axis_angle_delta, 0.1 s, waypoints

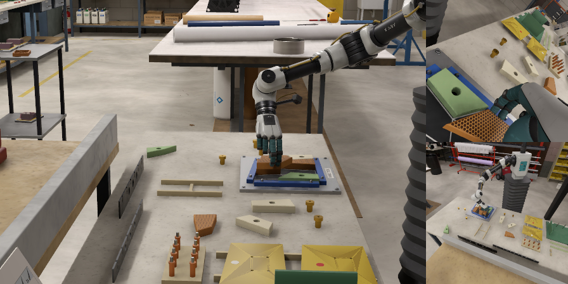R 297 -513 857, 0 0 -100, 42 91 0, 43, tips 15 16 124, 24 74 126, 6 74 126, -10 41 65, -21 39 58. Base. Camera 1483 1145 1473, -49 -83 -27, -86 50 1

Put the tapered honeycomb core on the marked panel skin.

position: 0.0 0.0 0.0; rotation: -0.16 -0.65 -0.74 0.6; gripper: 4.0; thumb: 0.0 0.2 0.0; index: 0.0 0.0 0.0; middle: 0.0 -0.1 0.0; ring: 0.0 0.0 0.0; little: 0.0 0.0 0.0
base: 1.8 1.8 -0.9
